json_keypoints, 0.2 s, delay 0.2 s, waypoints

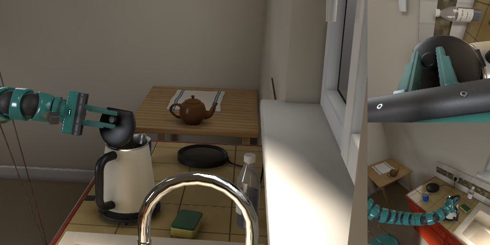R 706 -626 296, 98 7 -16, -13 -32 -94, 23. Camera 1048 -1924 736, -11 94 -32, 99 12 0
{"arm": {"points": [588.3, -634.8, 315.5, 709.2, -619.5, 316.1, 703.5, -633.0, 275.8]}}

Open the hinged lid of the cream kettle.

{"arm": {"points": [582.0, -647.5, 307.4, 702.5, -633.6, 313.0, 699.3, -640.7, 276.7]}}
